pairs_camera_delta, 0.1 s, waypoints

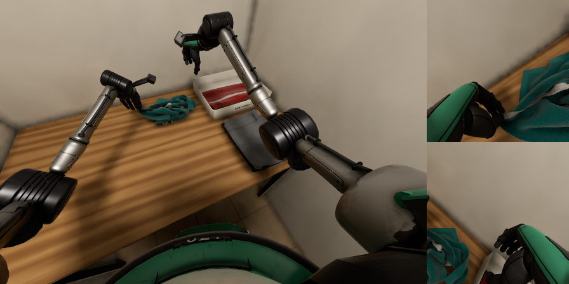R -86 -304 570, -15 40 91, -54 -80 26, 46, tips 15 16 124, 21 77 125, 4 77 125, -13 78 122, -28 80 109. L -337 -159 648, -4 54 84, 48 75 -46, 0, tips 15 -45 122, 21 -59 126, 5 -55 125, -13 -50 121, -28 -52 109. Base. Head -7 49. Camera 526, 1 -58 -82

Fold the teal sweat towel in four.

R: position x=+0 y=+0 z=+0 rotation rx=+0.2 ry=+0.3 rz=+0.3 grip=-1 thumb thumb_x=+0 thumb_y=+0 thumb_z=+0 index index_x=+0 index_y=-1 index_z=+0 middle middle_x=+0 middle_y=-1 middle_z=+0 ring ring_x=+0 ring_y=-1 ring_z=+0 little little_x=+0 little_y=-1 little_z=+0 | L: position x=+0 y=+19 z=-25 rotation rx=-0.5 ry=+0.5 rz=+0.4 grip=+1 thumb thumb_x=+5 thumb_y=-32 thumb_z=-20 index index_x=-2 index_y=+25 index_z=-12 middle middle_x=+0 middle_y=+11 middle_z=-5 ring ring_x=+0 ring_y=+0 ring_z=+0 little little_x=+0 little_y=+0 little_z=+0 | base forward=+0 left=+0 turn_left=+0.0 | head pan=+0.6 tilt=+0.1
